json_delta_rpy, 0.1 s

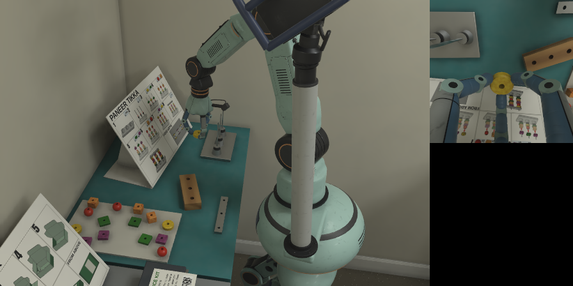R 350 -108 168, 1 1 -100, 28 96 1, 31, tips 0 -23 146, 21 12 146, -20 12 146. Base. Camera -152 996 978, 30 -76 -58, -92 -39 4

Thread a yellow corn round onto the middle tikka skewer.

{"arm": {"position": {"x": -2.2, "y": -23.5, "z": 3.6}, "rotation": {"roll": -0.2, "pitch": 0.0, "yaw": 0.0}, "grip": 0.11}}
